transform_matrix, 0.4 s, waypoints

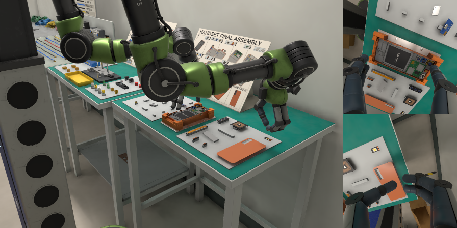R 483 -338 93, 0 0 -100, -26 -97 0, 10, tips 0 -14 129, 12 13 131, -12 13 131. L 452 1 73, -15 -4 -99, 95 27 -16, 126, tips 0 75 145, 12 -74 146, -12 -74 146. Base. Camera -229 -817 527, 54 73 -43, 80 -60 -2
right matrix: 0.967 -0.256 0.001 0.483 -0.256 -0.967 0.000 -0.338 0.001 0.000 -1.000 0.093; gripper: 0.010; thumb: 0.000 -0.014 0.129; index: 0.012 0.013 0.131; middle: -0.012 0.013 0.131
left matrix: -0.273 0.950 -0.151 0.452 0.962 0.270 -0.042 0.001 0.001 -0.157 -0.988 0.073; gripper: 0.126; thumb: 0.000 0.075 0.145; index: 0.012 -0.074 0.146; middle: -0.012 -0.074 0.146
base: 0.000 0.000 0.000

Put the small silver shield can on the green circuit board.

left matrix: -0.273 0.950 -0.153 0.463 0.962 0.270 -0.042 0.003 0.001 -0.158 -0.987 0.082
